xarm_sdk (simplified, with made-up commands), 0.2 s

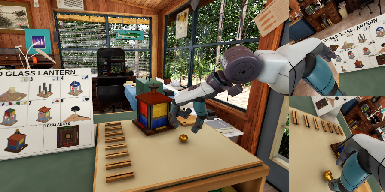R 633 -371 76, 14 -11 -98, 88 46 7, 26, tips 21 25 153, 22 89 155, 8 54 93. L 740 171 348, 0 0 -100, -100 0 0, 119, tips 22 14 152, 30 -130 154, 6 -130 154. Base. Camera 319 20 311, 79 -55 -26, -57 -82 0
right.set_servo_cartesian([633.3, -371.3, 75.5, 175.7, 9.3, 116.9])
right.set_gripper_position(188)
right.move_thumb(21.3, 24.9, 153.2)
right.move_index(22.1, 89.1, 154.6)
right.move_middle(8.2, 54.2, 92.6)
left.set_servo_cartesian([739.7, 170.9, 347.7, 180.0, 0.0, -90.0])
left.set_gripper_position(850)
left.move_thumb(21.5, 13.6, 151.9)
left.move_index(29.9, -129.6, 153.6)
left.move_middle(5.8, -130.1, 154.5)
base.move(0.0, 0.0, 0.0)

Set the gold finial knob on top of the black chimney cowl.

right.set_servo_cartesian([633.0, -369.7, 75.8, 176.6, 13.8, 114.6])
right.set_gripper_position(166)
right.move_thumb(21.3, 27.9, 153.2)
right.move_index(22.1, 86.1, 154.6)
right.move_middle(9.2, 54.2, 92.8)
left.set_servo_cartesian([739.5, 171.0, 347.6, 180.0, 0.0, -90.0])
